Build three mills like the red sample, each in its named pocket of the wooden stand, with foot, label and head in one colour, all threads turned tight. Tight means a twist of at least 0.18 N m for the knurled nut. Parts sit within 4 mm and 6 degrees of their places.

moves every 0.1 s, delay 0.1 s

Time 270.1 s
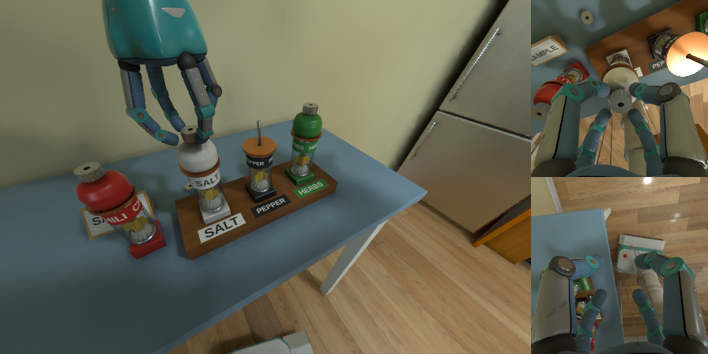C541 R588500307500600499460499408049t500469623i532500623m500532623r468500623e641441257 L475525303500600500556500583033t500523623i524500623m500477623r477500623e407459280 E487542

L501499499500444500500e501496500
L501499499500444500500
L500499499500444500500
L500498500500444500500
L500498500500444500500
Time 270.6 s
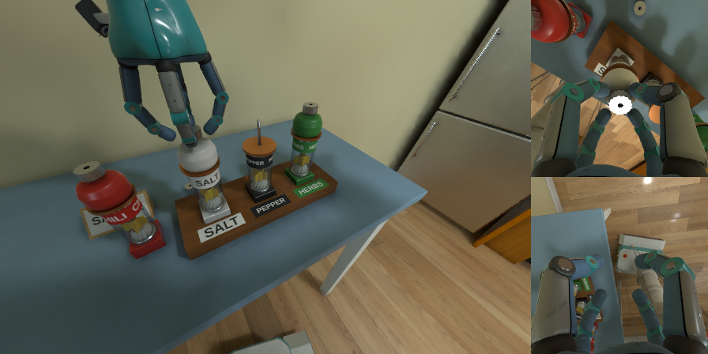C541 R588499307500600499460499408049t500469623i532500623m500532623r468500623e641441257 L475525303500600500457500590033t500523623i524500623m500477623r477500623e408457280 E487542

L500499499500444500500
L500499499500444500500e502494500
L500499499500448500500
L501498499500467500500
hold
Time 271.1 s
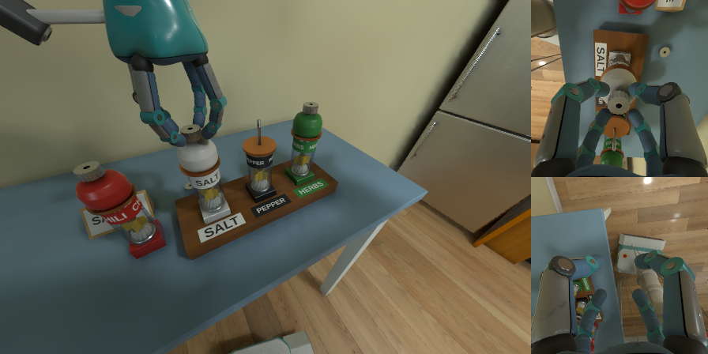C541 R588499307500600499460499408049t500469623i532500623m500532623r468500623e641441257 L475525303500600500401500511033t500523623i524500623m500477623r477500623e408455280 E487542

hold
L500499500
Lt500496500i497500500m500504500r503500500
L500499499i491500500m500505500r509500500
Lt500496500m500505500r504500500
Lt500496500i496500500m500505500r504500500
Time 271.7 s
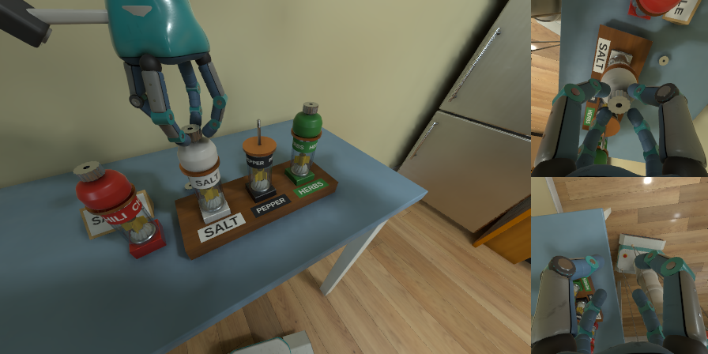C541 R588499307500600500460499408049t500469623i532500623m500532623r468500623e641441257 L475525303500600500400500501028t500521623i521500623m500479623r479500623e409455280 E487542

L500499499500503500500t500496500i499500500m500505500r499500500
L500499499500523500500t500499500i498500500m500502499r501500500
L500499500500544500500t500495497i490500496m500510495r510500496
L500499500500554500500t500489494i481500491m500518490r519500491
L500499499500555500500t500486492i478500487m500522487r523500487
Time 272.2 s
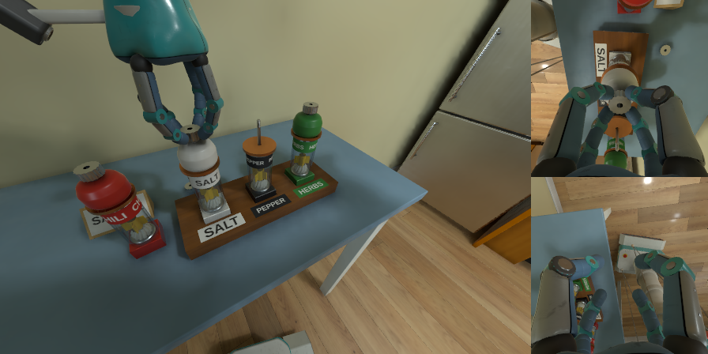C541 R588499307500600500460499408049t500469623i532500623m500532623r468500623e641441257 L475525303500600500406500533022t500518623i517500623m500482623r482500623e408456280 E487542

L500499499500556500500r521500488
L500498499500556500500
L500498499500556500500
L500498499500556500500
L500498499500556500500
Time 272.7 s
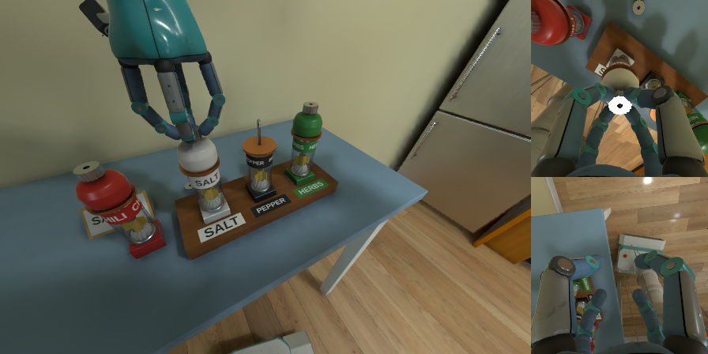C541 R588499307500600499460499408049t500469623i532500623m500532623r468500623e641441257 L475526303500600500480500598019t500516622i516500622m500484622r483500622e408458280 E487542

L500498499500556499500
L500498499500556499500
L500498499501556500500
L500499499501556500500
L500499499500556500500
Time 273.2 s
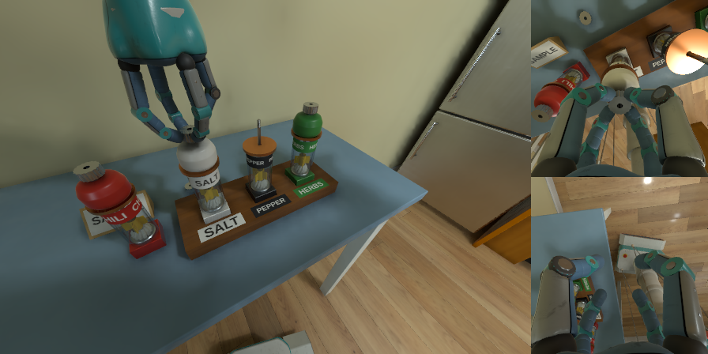C541 R588499307500600499460499408049t500469623i532500623m500532623r468500623e641441257 L475526303500600500574500567019t500516622i516500622m500484622r483500622e407459280 E487542

L500498499500556500500
L500498499500557500500
L500499499500557500500
L500499499500556500500
L500498499500556500500m500520489e500499500
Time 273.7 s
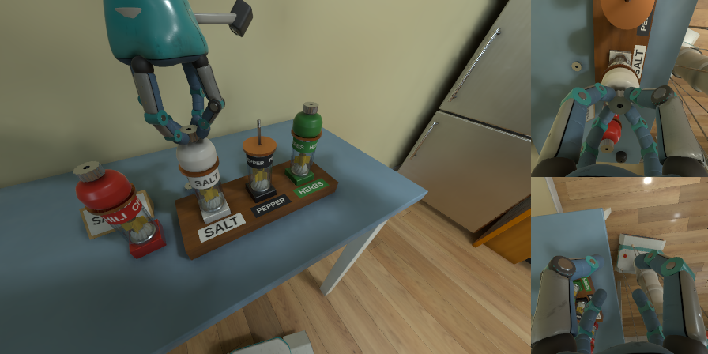C541 R588499307500600499460499408049t500469623i532500623m500532623r468500623e641441257 L475526303500600500595500470019t500516622i516500622m500484622r483500622e407461280 E487542

L500499499500556500500
L500499500500556500500
L500498499500556500500
L500499499500556500500
L500499500501556500500
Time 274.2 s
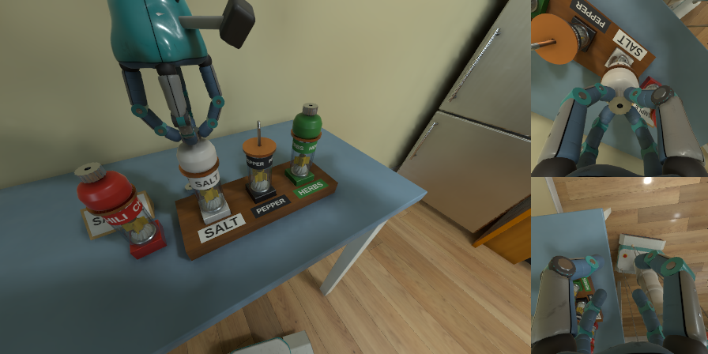C541 R588500307500600500460499408049t500469623i532500623m500532623r468500623e641441257 L475526303500600500533500405019t500516622i516500622m500484622r483500622e407461280 E487542

L500499500501556500500
L500499499500556500500
L499499499500556500500
L500499499500552500500
L500498500500533500500
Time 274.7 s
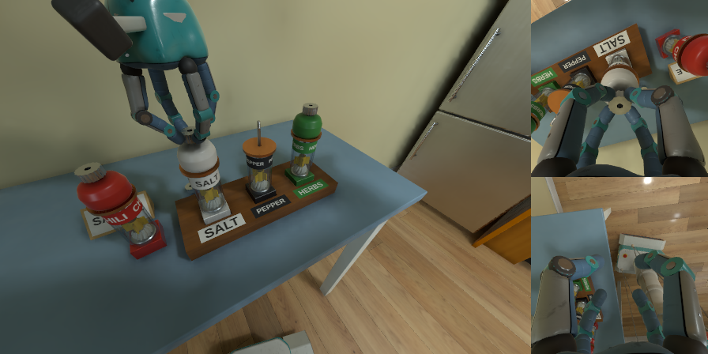C541 R588500307500600499460499408049t500469623i532500623m500532623r468500623e641441257 L475526303500600500428500431019t500516622i516500622m500484622r483500622e407462280 E487542

L500499500500513500500
hold
hold
Lt500491496i483500491m500515493r516500492
Lt500497499i494500498m500505498r506500498
Lt500501500i501500500m500499500r499500500
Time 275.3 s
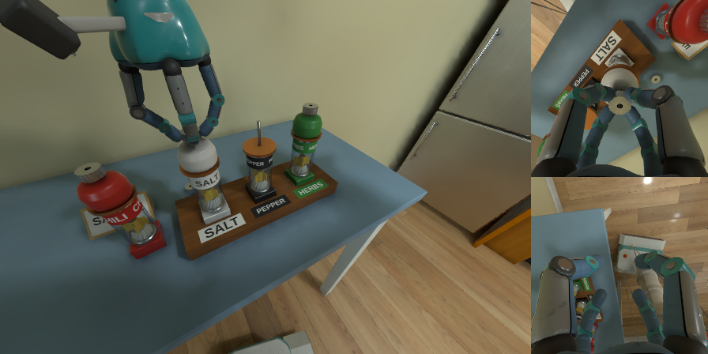C541 R588500307500600500460499408049t500469623i532500623m500532623r468500623e641441257 L475526303500600500411500455020t500516622i516500623m500483623r483500622e407462280 E487542

L500499499500496501500t500502500i502500500m500498500r498500500
L500499499500477501500t500503500i503500500m500497500r497500500
L500499499500456500500t500503500i503500500m500497500r497500500
L500499499500446500500
L500498499500444500500e501497500
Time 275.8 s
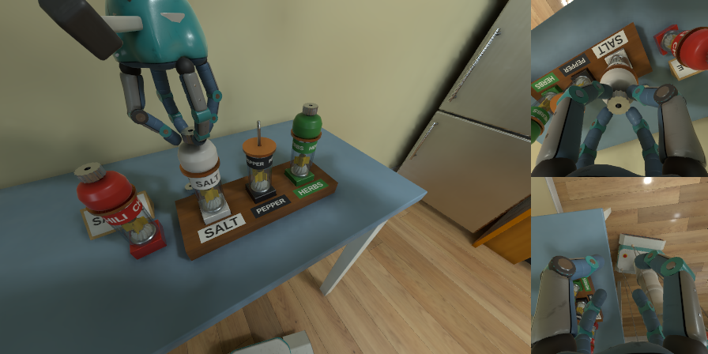C541 R588500307500600499460499408049t500469623i532500623m500532623r468500623e641441257 L475526303500600500438500422028t500520622i520500623m500479623r479500623e407462280 E487542

L500498500500444500500i503500500m500499500r499500500
L500499500500444500500t500502500m500498500r498500500
L500499499500444500500
L500499499500444500500t500502501
L500498499500444500500i501500500m500499500
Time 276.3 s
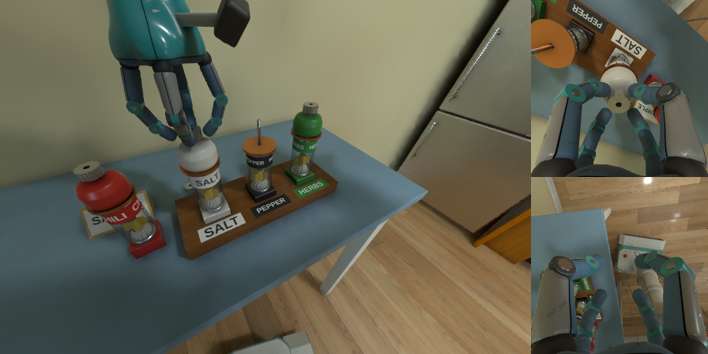C541 R588499307500600500460499408049t500469623i532500623m500531623r468500623e641441257 L475526303500600500536500407032t500522622i523500623m500477623r477500623e407461280 E487542

L500498499500444500500
L500499499500444500500
L500499499500444500500e501495500
L500499499500444500500
L501498499500444500500
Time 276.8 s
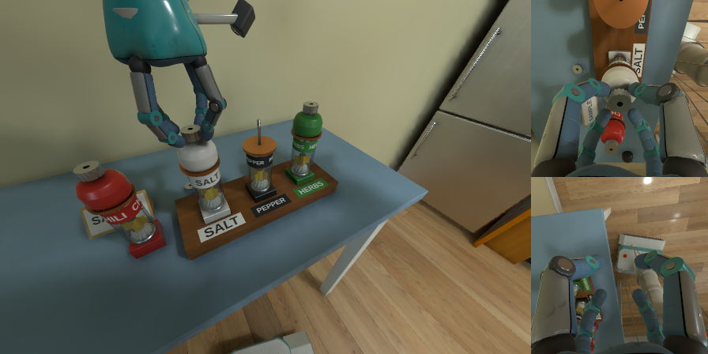C541 R588499307500600499460499408049t500469623i532500623m500532623r468500623e641441257 L475526303500600500599500483033t500523623i523500623m500477623r477500623e407460280 E487542

L501499500500444501500
L500499500500444501500
L500499499500444500500
L500498499501444500500t500501500
L500499499500444500500
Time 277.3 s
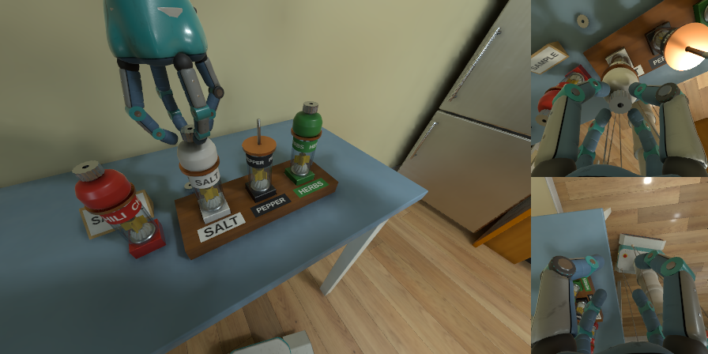C541 R588499307500600499460499408049t500469623i532500623m500532623r468500623e641441257 L475525303500600500564500576033t500523623i523500623m500477623r477500623e408459280 E487542

L500499499500444500500
L500499499500443500500
L500498499500444500500
L500499499500444500500
L501499500500444500500
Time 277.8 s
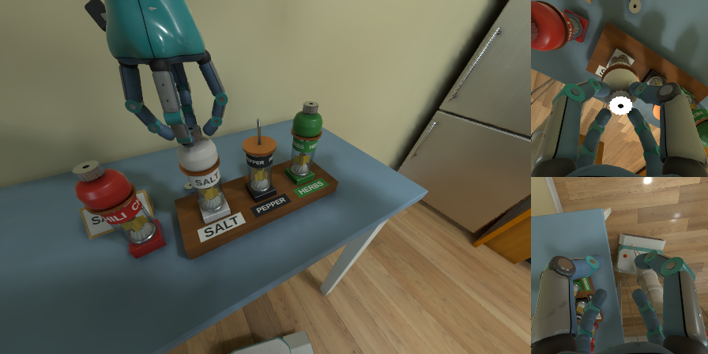C541 R588499307500600499460499408049t500469623i532500623m500532623r468500623e641441257 L475525303500600500477500597034t500524623i523500623m500477623r477500623e408458280 E487542

L501499500500444500500e501495500
L500498499500444500500
L500498499500444500500
L500499499500448500500
L500499499500467500500
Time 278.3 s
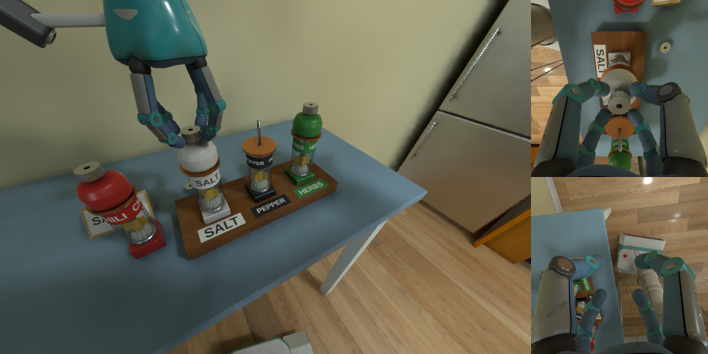C541 R588500307500600500460499408049t500469623i532500623m500532623r468500623e641441257 L475526303500600500404500529034t500524623i523500623m500477623r477500623e408456280 E487542

L500499499500487500500
hold
hold
L500499500500501500500t500495500i496500500m500504500r504500500
Li495500500m500505500
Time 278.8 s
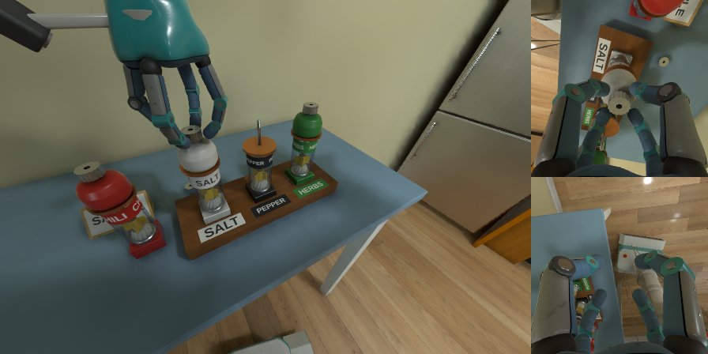C541 R588500307500600499460499408049t500469623i532500623m500532623r468500623e641441257 L475526303500600500400500499034t500524623i523500623m500477623r477500623e408456280 E487542

Lt500494500i495500500r504500500
L501498499500504500500t500494500i495500500m500505500r505500500
L501498499500523500500i495500500m500505500r505500500
L500499499500544500500t500499500i499500500m500501500r501500500
L500499499500554500500t500494496i491500495m500509495r508500495
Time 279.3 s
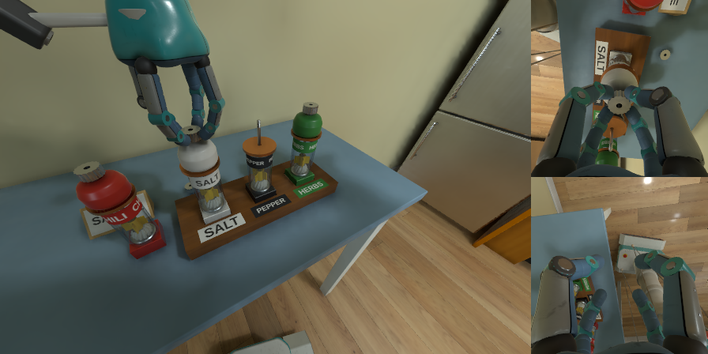C541 R588500307500600499460499408049t500469623i532500623m500532623r468500623e641441257 L475526303500600500403500523022t500517624i518500624m500481624r482500624e408456280 E487542

L500499499500556500500t500488493i484500491m500517491r516500491
L500499499500556500500t500488493i483500491m500518490r517500491
L500498499500556500500t500486493i481500490m500520489r519500490
L500498499500556500500t500486492i480500488m500521488r520500489
L500498499500556500500
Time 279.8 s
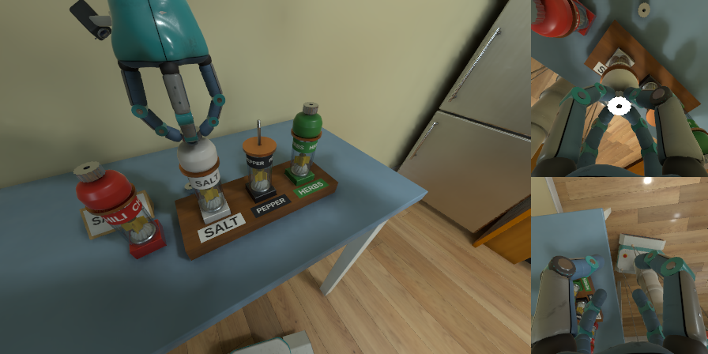C541 R588500307500600499460499408049t500469623i532500623m500532623r468500623e641441257 L475526303500600500470500595019t500516622i516500622m500483623r483500622e408458280 E487542

L500498499501556500500
L500498499501556500500
L500498499500556500500
L500498499500557500500
L500498500500557500500
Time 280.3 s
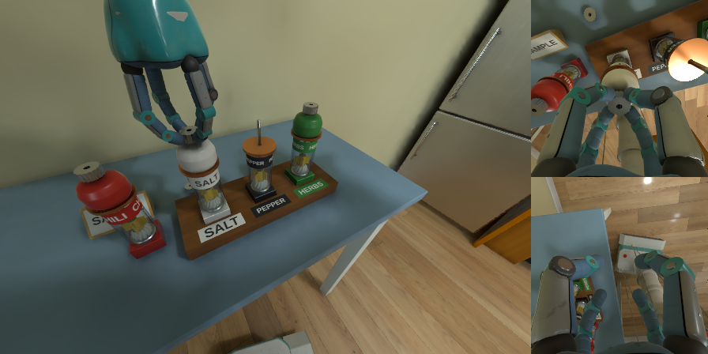C541 R588500307500600499460499408049t500469623i532500623m500532623r468500623e641441257 L475526303500600500558500581019t500515622i516500622m500483622r483500622e408460280 E487542

L500498499500556500500
L500498499500556500500e500499500
L500498499500556500500
L500499499500556500500
L500499499500556500500
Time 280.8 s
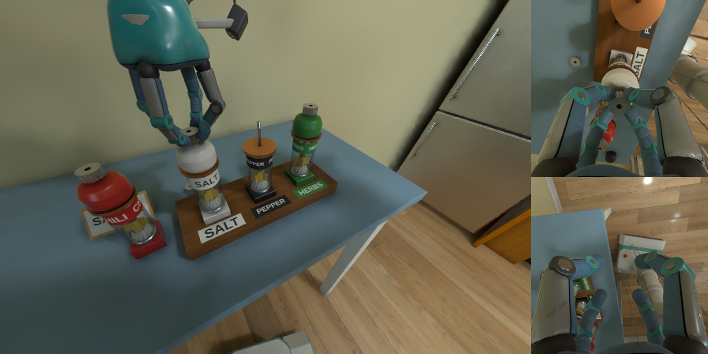C541 R588500307500600500460499408049t500469623i532500623m500532623r468500623e641441257 L475527303500600500598500480019t500515622i516500622m500483622r483500622e407460280 E487542

L500498499500556500500
L500498500500556500500
L500498500500557500500
L500499499500557500500
L500499499500556500500
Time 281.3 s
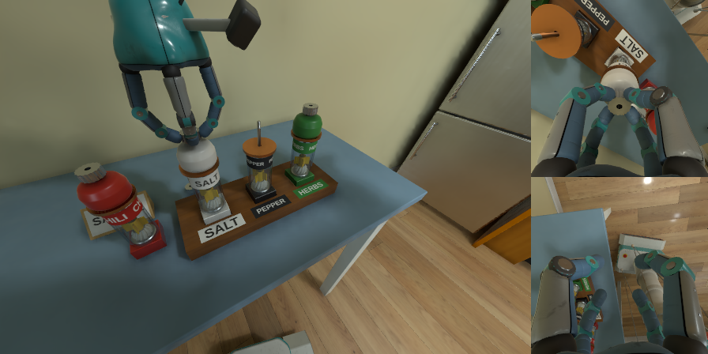C541 R588500307500600499460499408049t500469623i532500623m500532623r468500623e641441257 L475527303500600500542500409019t500515622i516500622m500483622r483500622e407461280 E487542

L500498499500556500500
L500498500500556500500
L500499500500556500500
L500499499500556500500
L500498499500553500500
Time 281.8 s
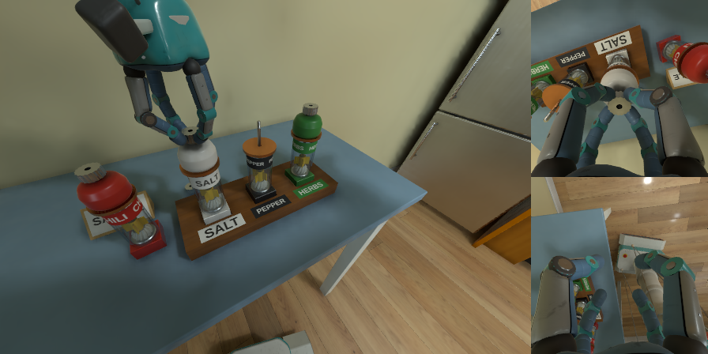C541 R588500307500600499460499408049t500469623i532500623m500532623r468500623e641441257 L475527303500600500443500418019t500515622i516500622m500483622r483500622e407462280 E487542

L500498499500534500500
hold
hold
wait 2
Lt500489495i485500493m499517492r516500492
L500498499500501500500t500496499i495500498m500506498r506500498
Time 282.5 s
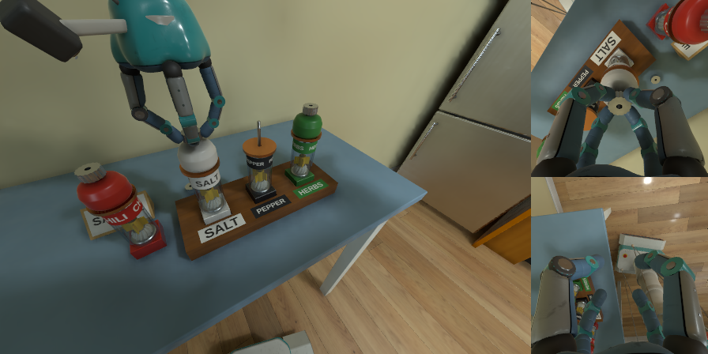C541 R588500307500600499460499408049t500469623i532500623m500532623r468500623e641441257 L475527303500600500410500456019t500515622i516500622m500483622r483500622e407463280 E487542

Lt500501500i501500500m500499500r499500500
L500499499500496500500t500502500i502500500m500498500r498500500
L500499500500476500500t500503499i503500499m500497499r497500499
L500499500500456500500t500504499i503500499m500496499r496500499
L500499499500446500500i503500500m500497500r497500500
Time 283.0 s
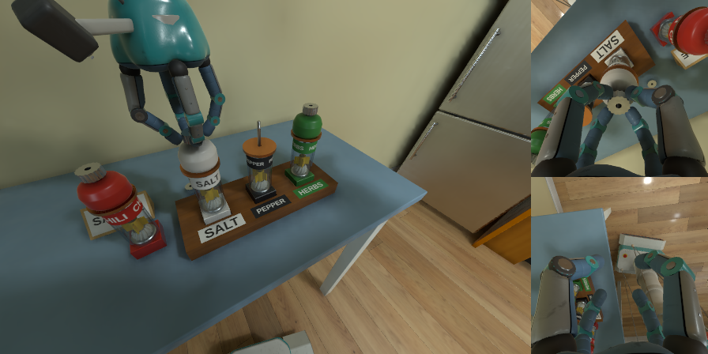C541 R588500307500600499460499408049t500469623i532500623m500532623r468500623e641441257 L475527303500600500423500436025t500519622i519500622m500480623r481500622e407463280 E487542

L500499499500444500500t500502500i502500500m500498500e501496500
L500499499500444500500t500502501
L500498499500444500500t500502501i502500501m500499501r499500501
L500498499500444500500r498500501
L500498500500444500500i502500501
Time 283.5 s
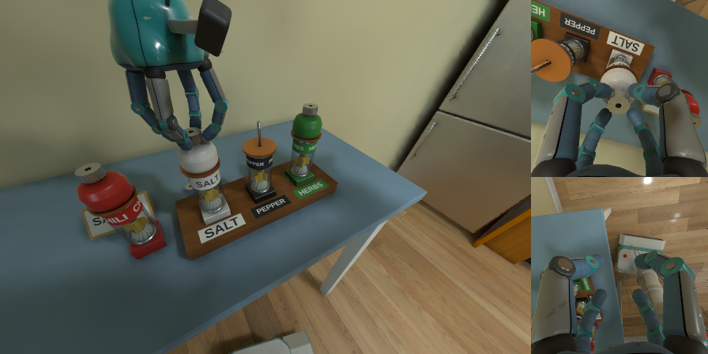C541 R588500307500600500460499408049t500469623i532500623m500532623r468500623e641441257 L475527303500600500515500401032t500522623i522500623m500477623r478500623e407462280 E487542

L500499500500444500500t500501500
L500499499500444500500
L500499499500444500500
L500499499500444500500
L500499499500444500500e501496500
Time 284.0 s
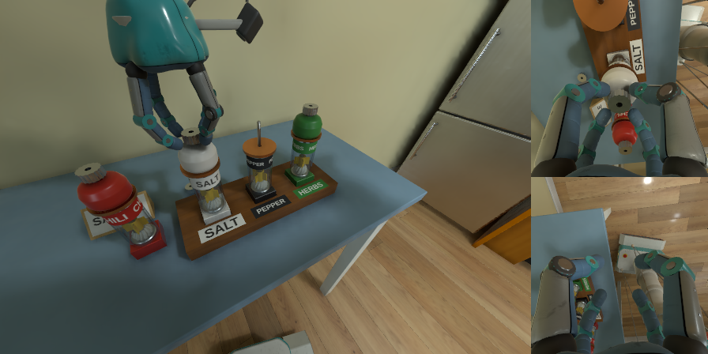C541 R588500307500600499460499408049t500469623i532500623m500532623r468500623e641441257 L475527303500600500593500463033t500523623i523500623m500477623r477500623e407462280 E487542

L500499499500444500500
L500498499500444500500
L500498499500444500500
L500499499500444500500
L501499500500444500500
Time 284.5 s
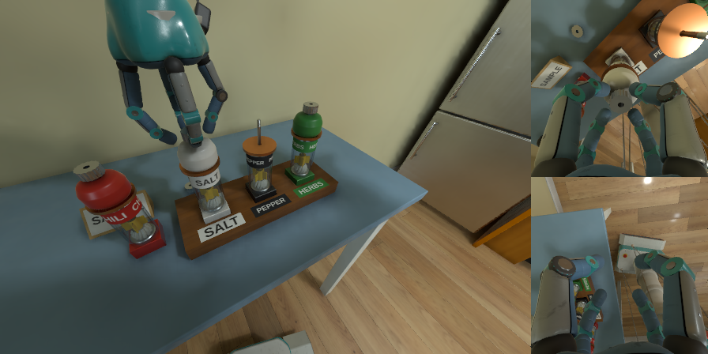C541 R588499307500600500460499408049t500469623i532500623m500532623r468500623e641441257 L475526303500600500579500561034t500524623i523500623m500477623r477500623e407459280 E487542

L501499500500444500500
L500499499499444500500
L500498499500444500500e501495500
L500498499500444500500
L500498499500444500500
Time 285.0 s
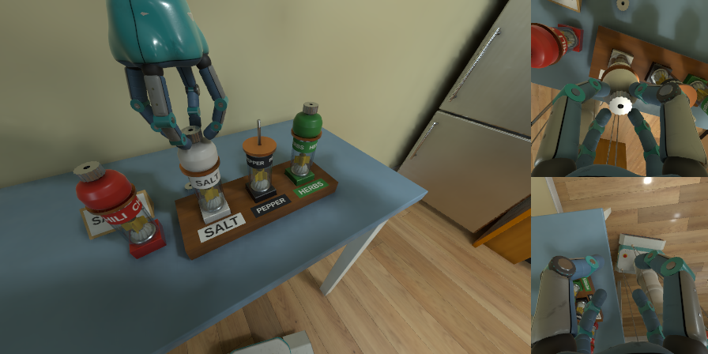C541 R588499307500600500460499408049t500469623i532500623m500532623r468500623e641441257 L475526303500600500488500599034t500524623i523500623m500477623r477500623e408459280 E487542

L500500499500444500500
L500499500500444500500
L500499499500444500500
L500499499500443500500
L500499499500447500500
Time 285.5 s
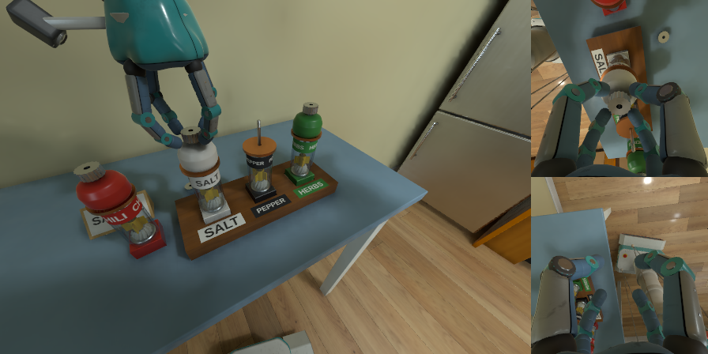C541 R588500307500600499460499408049t500469623i532500623m500532623r468500623e641441257 L475526303500600500408500540034t500524623i523500623m500477623r477500623e408458280 E487542

L500498500500467500500e502494500
L501498500500488500500
L501498499
hold
Lt500496500i496500500m500505500r504500500
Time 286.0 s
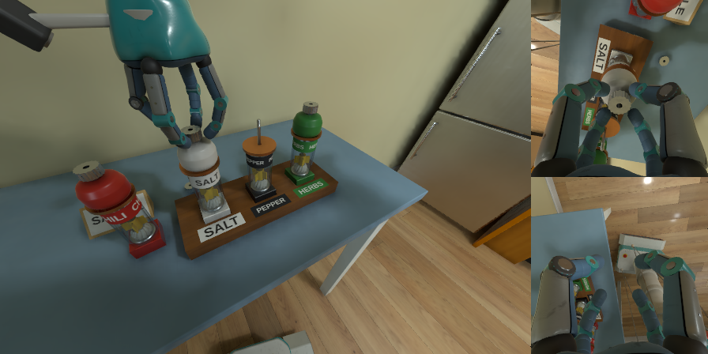C541 R588499307500600499460499408049t500469623i532500623m500532623r468500623e641441257 L475526303500600500400500500034t500524623i523500623m500477623r477500623e408456280 E487542

Li495500500m500506500r505500500
Lt500495500i495500500
Lt500495500i494500500m500506500r505500500
L500499499500504500500t500495500m500502500r505500500
L500499499500523500500t500499499i496500498m500505498r503500499
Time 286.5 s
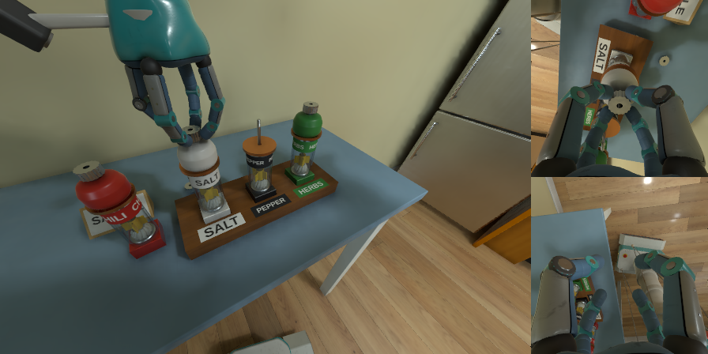C541 R588499307500600500460499408049t500469623i532500623m500532623r468500623e641441257 L475526303500600500400500501023t500518623i518500624m500482624r481500623e408456280 E487542

L500499500500544500500t500494496i489500494m500513493r511500494
L500499500500554500500t500489493i482500489m500521488r519500489
L500499499500556500500t500487493i480500489m500521488r520500489
L500498499500556500500t500487493i480500488m500521487r520500488
L500498499500556500500
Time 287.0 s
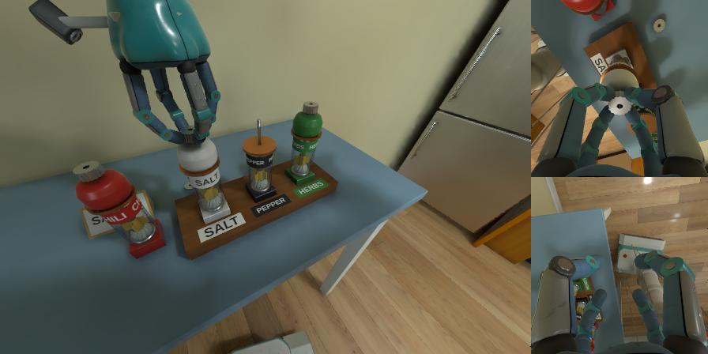C541 R588499307500600499460499408049t500469623i532500623m500532623r468500623e641441257 L475526303500600500434500575019t500516622i516500622m500484623r483500622e408457280 E487542

L500498499500556500500m500521488
L500498499501556500500
L500498499501556500500
L500498499500556500500
L500498499500556500500
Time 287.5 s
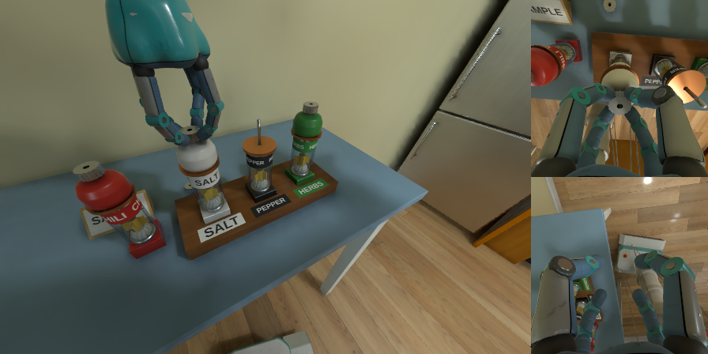C541 R588499307500600499460499408049t500469623i532500623m500532623r468500623e641441257 L475526303500600500521500598019t500516622i516500622m500484622r483500622e408459280 E487542

L500498500500556500500
L500498499500556500500
L500498499500556500500
L500498499500556500500
L500498499500556500500
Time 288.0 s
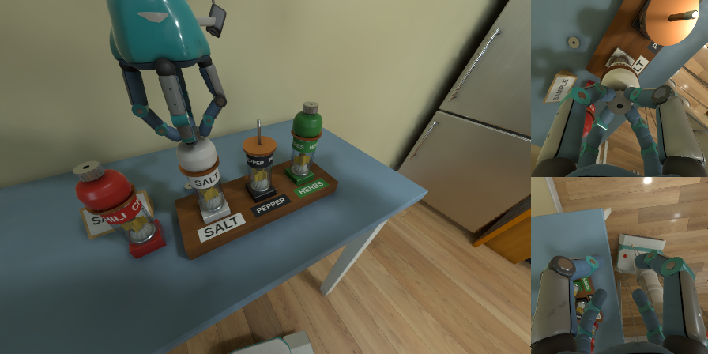C541 R588499307500600499460499408049t500469623i532500623m500532623r468500623e641441257 L475526303500600500595500531019t500516622i516500622m500484622r483500622e408460280 E487542

L500498499500556500500
L500498499500556500500
L500498499500556500500
L500498499500557500500e500499500
L500499499500557500500
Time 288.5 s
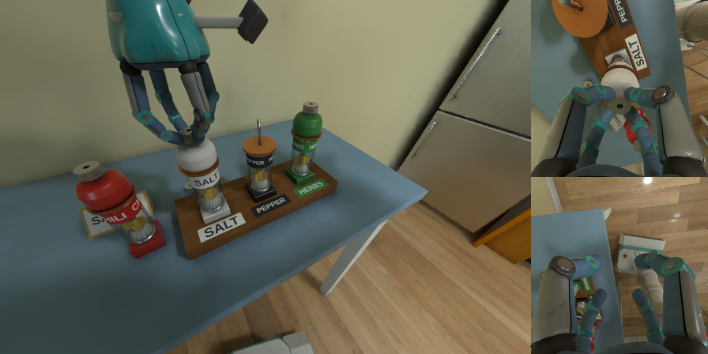C541 R588499307500600499460499408049t500469623i532500623m500532623r468500623e641441257 L475526303500600500568500427019t500516622i516500622m500484622r483500622e407461280 E487542

L500499499500556500500
L500498499500556500500
L500498500500556500500
L500499500500556500500
L500499499500556500500
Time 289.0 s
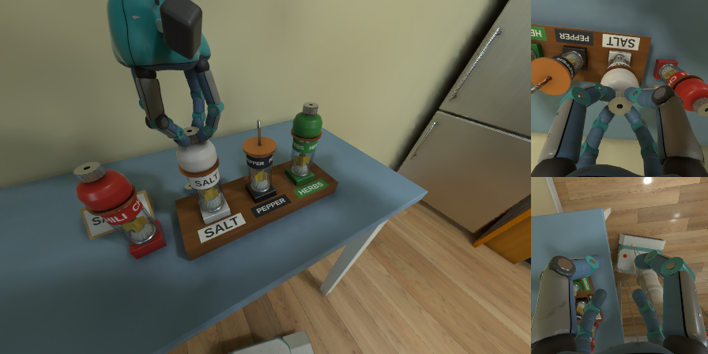C541 R588500307500600499460499408049t500469623i532500623m500532623r468500623e641441257 L475527303500600500471500404019t500516622i516500622m500484622r483500622e407462280 E487542

L500498499500556500500
L500498499500552500500
L500499500500533500500
L500499499500513500500
hold
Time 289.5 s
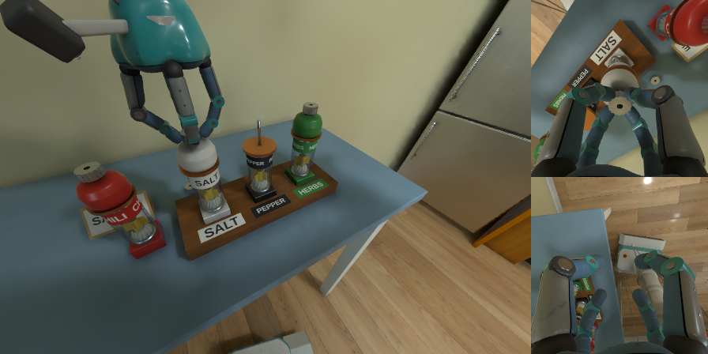C541 R588500307500600499460499408049t500469623i532500623m500532623r468500623e641441257 L475527303500600500411500455019t500516622i516500622m500484622r483500622e407462280 E487542

hold
Lt500490495i485501492m500516492r516501492
Lt500497499i495500498m500506498r506500498
Lt500501500i501500500m500499500r499500500
L500498500500496500500t500502500i502500500m500498500r498500500
L500499500500477500500t500503500i503500500m500497500r497500500
L500499499500456500500t500503500i503500500r497500500
